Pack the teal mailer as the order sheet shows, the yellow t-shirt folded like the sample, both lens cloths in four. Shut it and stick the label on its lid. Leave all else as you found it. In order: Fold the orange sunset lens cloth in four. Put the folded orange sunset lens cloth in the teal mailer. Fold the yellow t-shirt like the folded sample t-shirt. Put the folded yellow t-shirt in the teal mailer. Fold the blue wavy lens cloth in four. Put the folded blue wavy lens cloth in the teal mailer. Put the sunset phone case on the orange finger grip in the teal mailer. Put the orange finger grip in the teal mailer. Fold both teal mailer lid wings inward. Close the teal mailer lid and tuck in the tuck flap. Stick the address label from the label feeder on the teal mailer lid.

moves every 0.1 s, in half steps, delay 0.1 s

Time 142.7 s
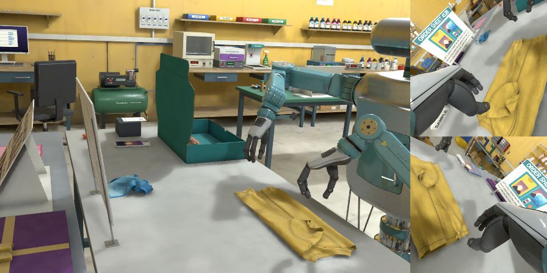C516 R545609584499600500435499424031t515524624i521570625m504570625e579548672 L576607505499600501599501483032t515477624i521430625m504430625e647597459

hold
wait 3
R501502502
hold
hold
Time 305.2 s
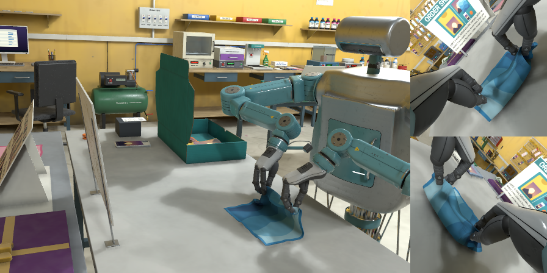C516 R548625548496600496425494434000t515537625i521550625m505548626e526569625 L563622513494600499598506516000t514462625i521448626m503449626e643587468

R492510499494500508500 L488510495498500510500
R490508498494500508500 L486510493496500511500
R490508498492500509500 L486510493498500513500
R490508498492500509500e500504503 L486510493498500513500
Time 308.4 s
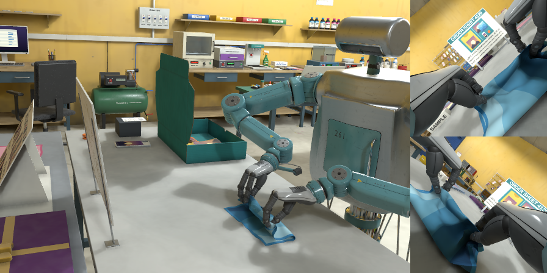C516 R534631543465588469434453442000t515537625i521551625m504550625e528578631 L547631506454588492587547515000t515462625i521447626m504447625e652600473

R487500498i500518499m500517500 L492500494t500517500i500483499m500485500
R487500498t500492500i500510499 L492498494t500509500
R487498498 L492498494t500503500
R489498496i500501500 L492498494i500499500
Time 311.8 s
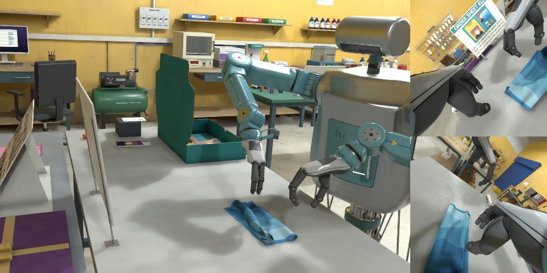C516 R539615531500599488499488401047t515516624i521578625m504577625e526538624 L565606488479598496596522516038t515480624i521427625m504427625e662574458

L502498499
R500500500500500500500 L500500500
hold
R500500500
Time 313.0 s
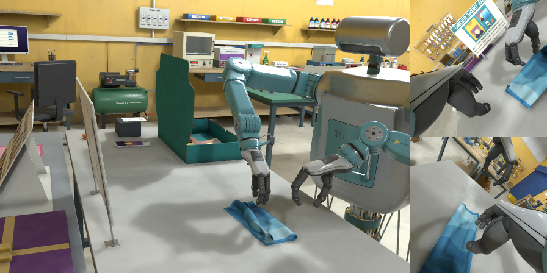C516 R542623527501600496522496403044t515518624i521576625m504576625e526542617 L565605487479598497596521516038t515480624i521427625m504427625e663573458

R508532488504478502500
R507532489504484502500
R502530493501488502500
R500532497500492500500
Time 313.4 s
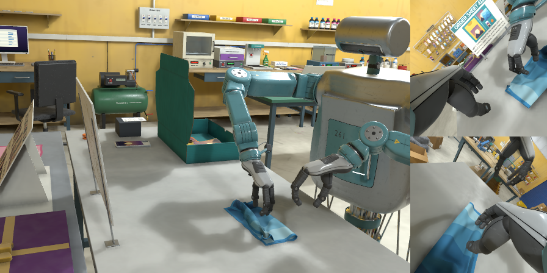C516 R543630525500600500536500407044t515518624i521576625m504576625e527551612 L565605487479598497596521516038t515480624i521427625m504427625e663573458

R500532497500496500500
R502532499500496500500
R502528499
R500522500500498500500
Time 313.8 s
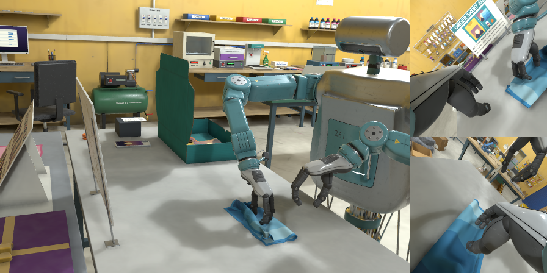C516 R543636524500600500539500408044t515518624i521576625m504576625e527557610 L565605487479598497596521516038t515480624i521427625m504427625e663573458

R499514498
hold
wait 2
Rt500505500i500496500m500495500
hold
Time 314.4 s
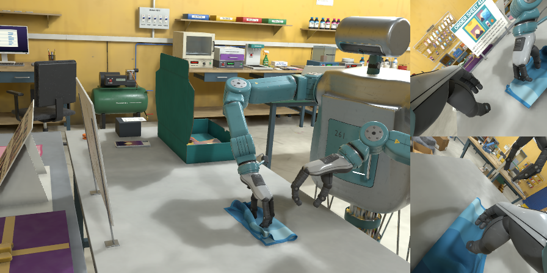C516 R543638524500600500540500408044t515518624i521576625m504576625e527560610 L565605487479598497596521516038t515480624i521427625m504427625e663573458

Ri500496500
Rt500504500i500496500m500495500
Rt500504500i500496500
Rt500504500i500496500m500495500
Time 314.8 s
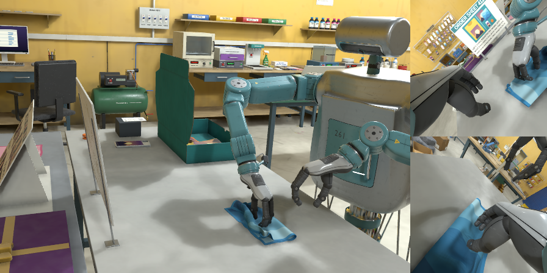C516 R543638524500600500540500408035t515521624i521571625m504571625e527560610 L565605487479598497596521516038t515480624i521427625m504427625e663573458

Rt500505500i500496500m500495500
Rt500505500i500496500m500495500
Rt500505500i500496500m500495500
Rt500505500i500496500m500495500
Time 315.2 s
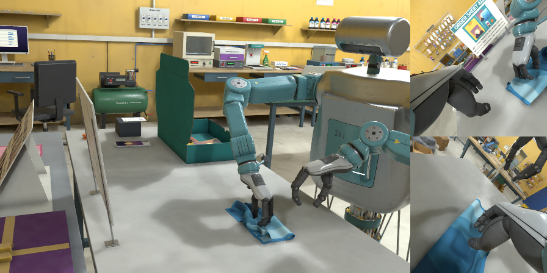C516 R543638524500600500540500408025t515526625i521566625m504565625e527560610 L565605487479598497596521516038t515480624i521427625m504427625e663573458

Rt500505500i500496500m500495500
Rt500505500i500496500m500495500
Rt500506500i500496500m500495500
Rt500506500i500495500m500495500
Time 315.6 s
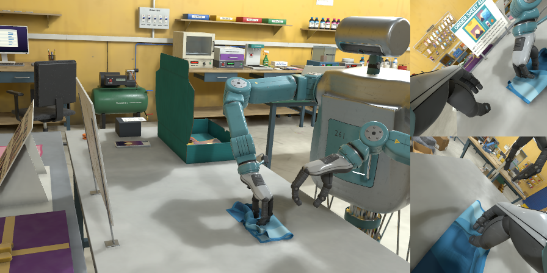C516 R543638524500600500540500408016t515530625i521562625m504560625e527560610 L565605487479598497596521516038t515480624i521427625m504427625e663573458

Rt500506500i500495500m500495500
Rt500506500i500495500m500495500
R501504502t500507500i500495500m500494500
Rt500507499i500495500m500494500
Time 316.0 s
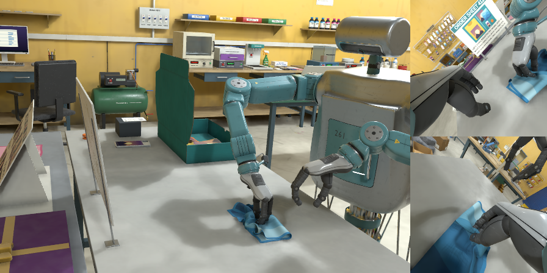C516 R543638524500600500540500408004t515536625i521556625m504553626e527560610 L565605487479598497596521516038t515480624i521427625m504427625e663573458

Rt501505499i500494499m500494499
Rt501504499i500493499m501497499
Rt501508498i500496499m501497499
Rt501513496i499494497m501495497
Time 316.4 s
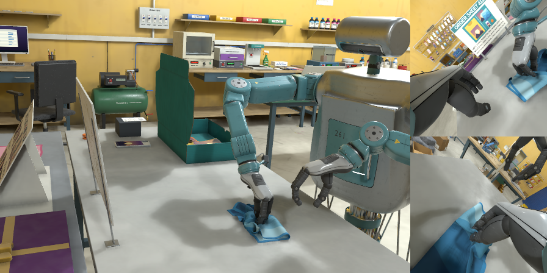C516 R543638524500600500540500408001t514536626i521553626m503550627e527560610 L565605487479598497596521516038t515480624i521427625m504427625e663573458

Rt502519494i499490496m500493497
Rt502520493m500493496
Ri499489496
hold
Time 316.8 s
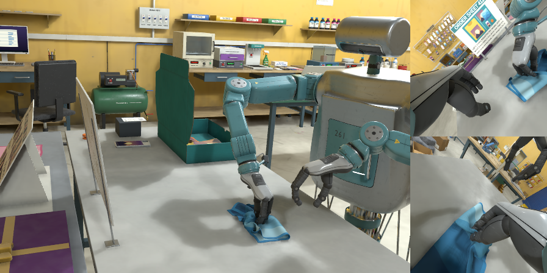C516 R543638524500600500540500408000t514537626i522553626m503550626e527560610 L565605487479598497596521516038t515480624i521427625m504427625e663573458

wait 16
R498500501
R498494501
R500486500
R501478502
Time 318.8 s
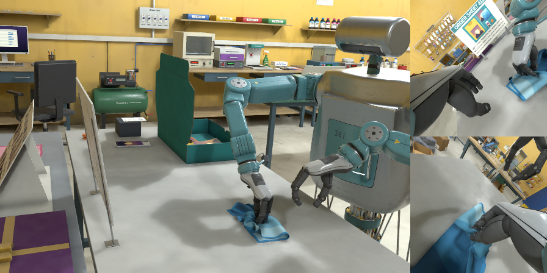C516 R543638524500600500540500408000t514537626i521553626m503550626e527559610 L565605487479598497596521516038t515480624i521427625m504427625e663573458

R500474500
R500474500e498476501
R500474500
R500470500
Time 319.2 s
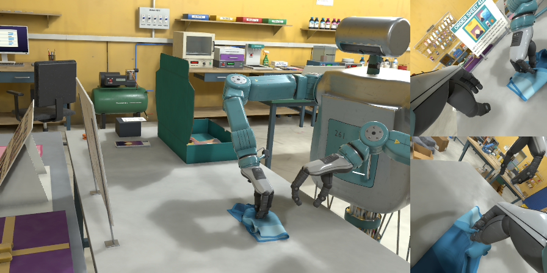C516 R543633524500600500540500408000t514537626i521553626m503550626e527556611 L565605487479598497596521516038t515480624i521427625m504427625e663573458

R500468500
R501464502
R503462503
R504458505
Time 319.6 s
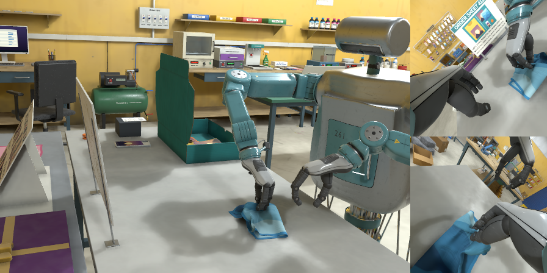C516 R543626525500600500540500408000t514537626i521553626m503550626e526552612 L565605487479598497596521516038t515480624i521427625m504427625e663573458

R505458506500502500500
R505456506
R506456508e502462512
R506456508500502500500e502466512
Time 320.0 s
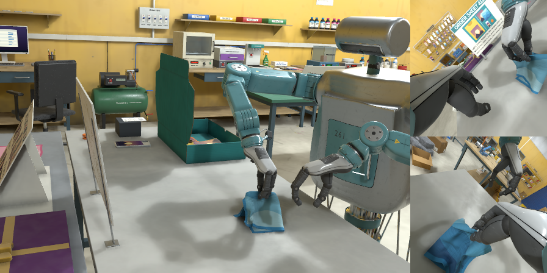C516 R544617526500600500539500408000t514537626i521553626m503550626e526546614 L565605487479598497596521516038t515480624i521427625m504427625e663573458

R505458509e502472512
R506460510
R506456510
R508456512502502499500
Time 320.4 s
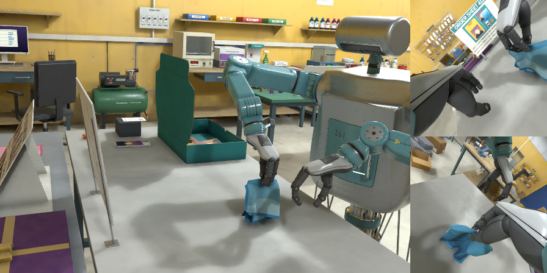C516 R545608527500600500538500408000t514537626i521553626m503550626e527540617 L565605487479598497596521516038t515480624i521427625m504427625e663573458

R506458513
R505464512
R505470509
R504480507
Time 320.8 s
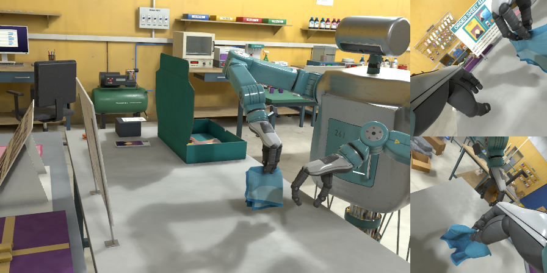C516 R547599530500600500537500407000t514537626i521553626m503550626e527535621 L565605487479598497596521516038t515480624i521427625m504427625e663573458

R503490503
R500496500500502500500
R500500500
hold
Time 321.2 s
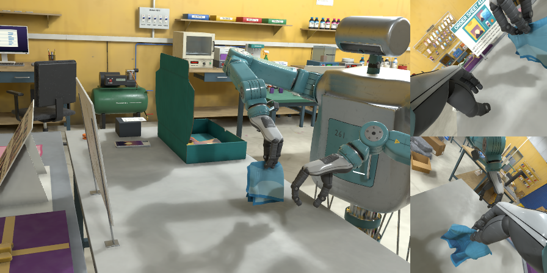C516 R547597531500600500537500407000t514537626i521553626m503550626e527534622 L565605487479598497596521516038t515480624i521427625m504427625e663573458

hold
hold
hold
hold
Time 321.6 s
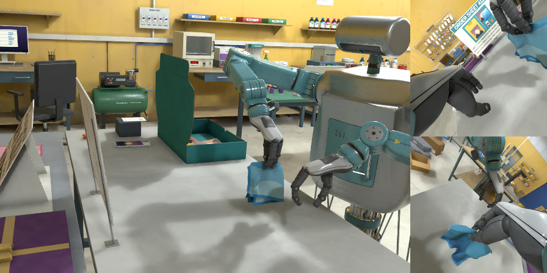C516 R547597531500600500536500407000t514537626i521553626m503550626e527534622 L565605487479598497596521516038t515480624i521427625m504427625e663573458

hold
hold
hold
hold
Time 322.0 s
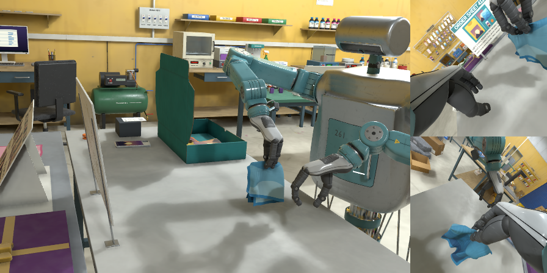C516 R547597531500600500536500407000t514537626i521553626m503550626e527534622 L565605487479598497596521516038t515480624i521427625m504427625e663573458

hold
hold
hold
hold
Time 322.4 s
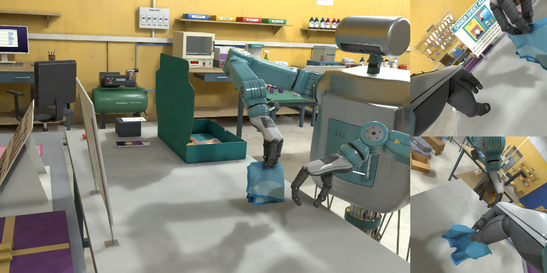C516 R547597531500600500536500407000t514537626i521553626m503550626e527534622 L565605487479598497596521516038t515480624i521427625m504427625e663573458

hold
hold
hold
R498490504 L500496500
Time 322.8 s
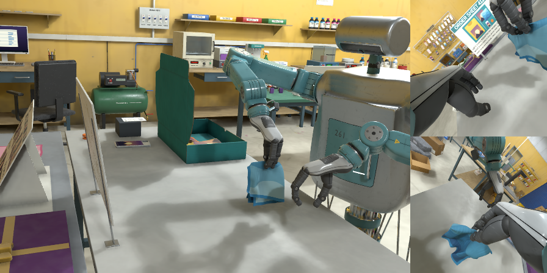C516 R547597531500600500536500407000t514537626i521553626m503550626e527534622 L565605487479598497596521516038t515480624i521427625m504427625e663573458

R496480511500504500500e503484516 L503492500500500497500
R493470516500506500500e505474522 L503486500
R491466521500508500500e505476527 L501484502
R493462522500508500500 L501484502500500497500
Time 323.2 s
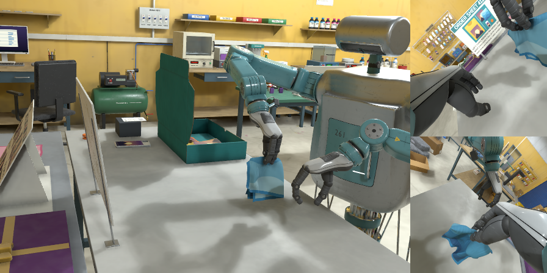C516 R547593533500600500534500406000t514537626i521553626m503550626e528531625 L566604487480598497597520516038t515480624i521427625m504427625e663572458

R491458523500508500500 L501480502
R493460522500508500500 L503480500500500497500
R493464519500508500500 L503482500e497484497
R495472515500506500500 L503486500502500499500
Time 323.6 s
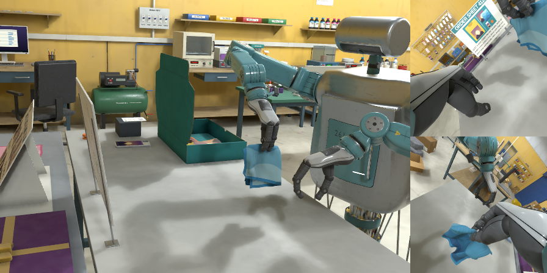C516 R545585538500600500529500404000t514537626i521553626m503550626e529527631 L566600487482598497597518516038t515480624i521427625m504427625e662570458

R495480512500504500500 L503492500
R498490507 L500496500
hold
hold
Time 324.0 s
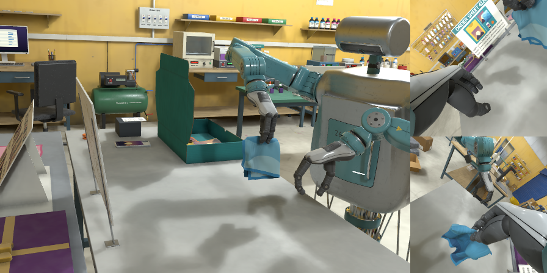C516 R544580540500600499525499403000t514537626i521553626m503550626e530526634 L567598487482598497597518516038t515480624i521427625m504427625e662568457

hold
hold
B499498500
B498494501
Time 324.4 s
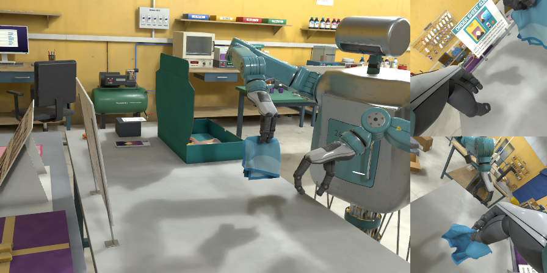C516 R544580540500600500526499403000t514537626i521553626m503550626e530525634 L567598487483598497597518516038t515480624i521427625m504427625e662568457

B496490501
B493485502
B491480502
B490476503
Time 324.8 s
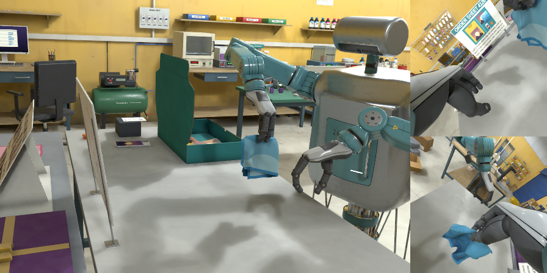C516 R543580544500600500526500403000t514537626i521553626m503550626e529526638 L566598491483598497597518516038t515480624i521427625m504427625e661568462

B488471503
B486467504
B484463505
B482459505
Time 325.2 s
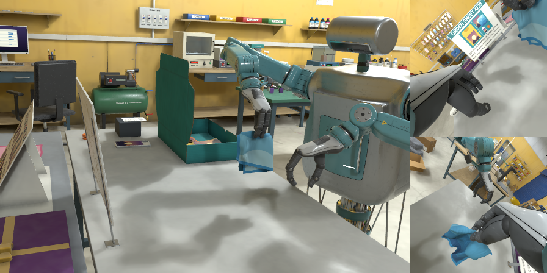C516 R541581556500600500527500404000t514537626i521553626m503550626e525526650 L564598503483598497597518517038t515480624i521427625m504427625e660568475

B481455505
B480451506
B478448506
B476446507
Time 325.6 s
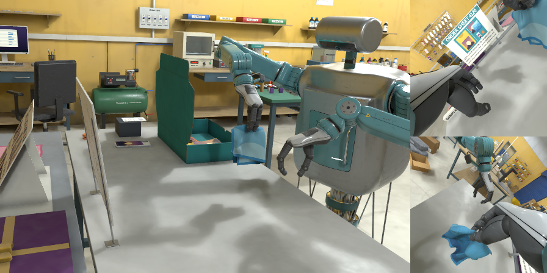C516 R537580575500600500528500404000t514537626i521553626m503550626e520525669 L561598523483598497597518519038t515480624i521427625m504427625e658568496

B476443507
B475440507
B474438507
B473436508
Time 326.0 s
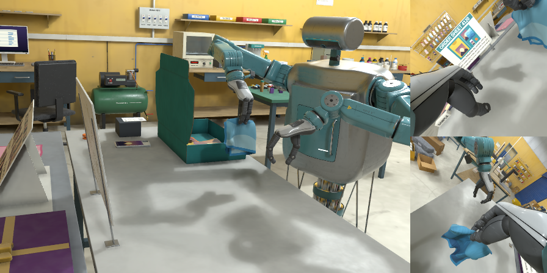C516 R532580599500600500530500405000t514537626i521553626m503550626e513525693 L557598548483598497596518521038t515480624i521427625m504427625e654568523

B472435508
B472433508
B472432508
B471432508
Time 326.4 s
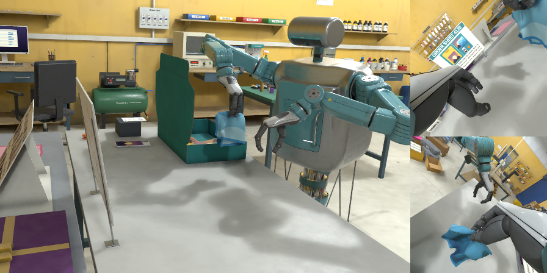C516 R526580627500600500533500405000t514537626i521553626m503550626e504526720 L552598576483598496596518523038t515480624i521427625m504427625e649568553

B471432508
B471432509
B472433509
B472434508
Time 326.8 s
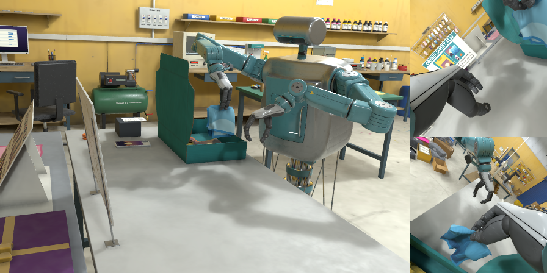C516 R518580656500600500535500406000t514537626i521553626m503550626e494525748 L546598606483598496595518526038t515480624i521427625m504427625e643568585

B472435507
B473436507
B474438508
B475440508
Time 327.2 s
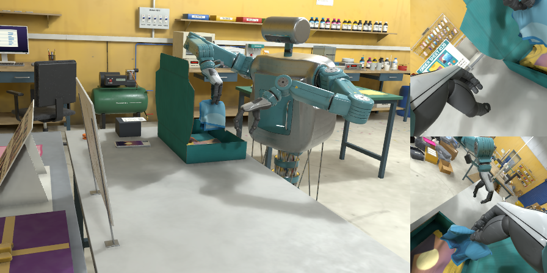C516 R510580684500600500537499407000t514537626i521553626m503550626e484526775 L539598634483598495594518528038t515480624i521427625m504427625e637568616

B476443507
B477446506
B478449506
B479451506
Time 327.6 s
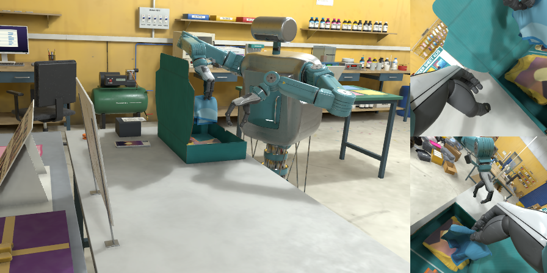C516 R502580707500600499539499408000t514537626i521553626m503550626e474526798 L532598658483598495594518530038t515480624i521427625m504427625e631568642

B481455506
B483459505
B484463504
B486467504
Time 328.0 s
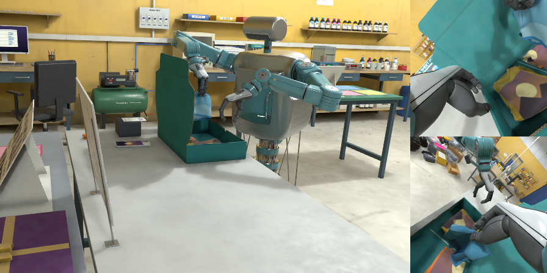C516 R496580726500600499541499409000t514537626i521553626m503550626e466526817 L527598678483598494593518532038t515480624i521427625m504427625e625568663

B488472503
B490476503
B491481502
B493485502
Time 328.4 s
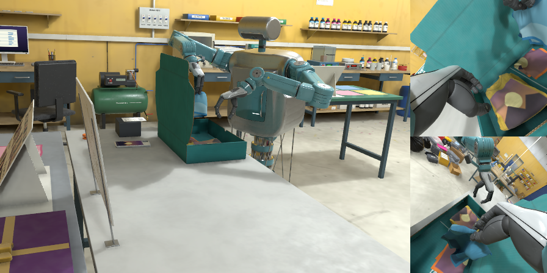C516 R491580738500600499542499409000t514537626i521553626m503550626e461526828 L523598690483598494593518533038t515480624i521427625m504427625e622568677

B496490501
B498495501
hold
hold
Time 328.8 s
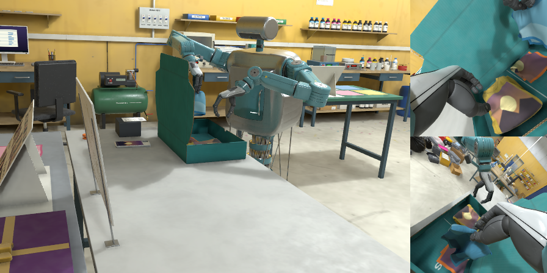C516 R490580743500600499542499409000t514537626i521553626m503550626e459526833 L521598695483598494593518533038t515480624i521427625m504427625e620568682

hold
hold
hold
hold
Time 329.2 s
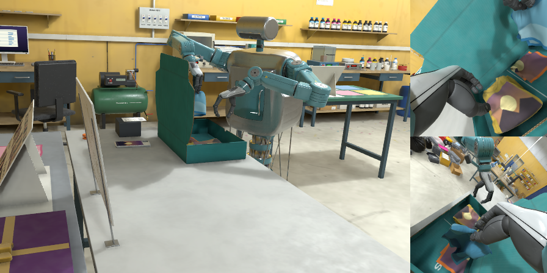C516 R490580743500600500542499409000t514537626i521553626m503550626e459526833 L521598694483598494593518533038t515480624i521427625m504427625e621568682

hold
hold
hold
hold
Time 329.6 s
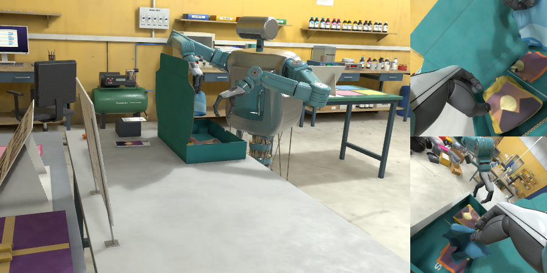C516 R490580743500600500542499409000t514537626i521553626m503550626e459526833 L521598694483598494593518533038t515480624i521427625m504427625e621568682

hold
hold
hold
hold
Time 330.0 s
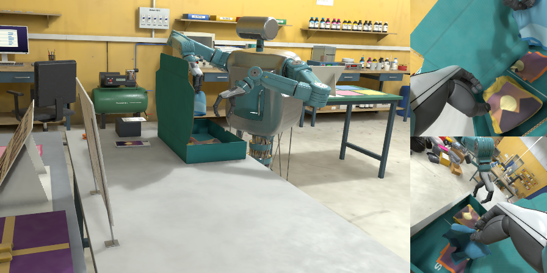C516 R490580743500600500542500409000t514537626i521553626m503550626e459526833 L522598694483598494593518533038t515480624i521427625m504427625e621568682

hold
hold
hold
hold
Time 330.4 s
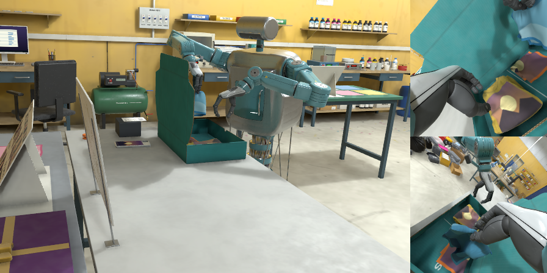C516 R490580743500600500542500409000t514537626i521553626m503550626e459526833 L522598694483598494593518533038t515480624i521427625m504427625e621568682

hold
hold
hold
hold
